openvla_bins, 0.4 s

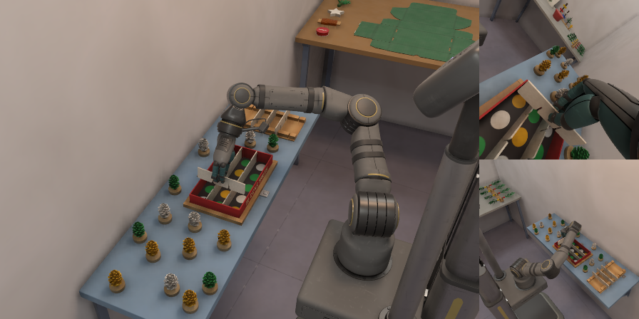R -45 47 1296, -8 77 64, -40 56 -73, 0, tips 13 35 104, 17 45 105, 4 45 105. Base. Camera 966, 0 -76 -65

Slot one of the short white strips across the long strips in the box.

130 133 133 130 123 126 0 128 128 128 128 128 128 128 128 128 128 128 128
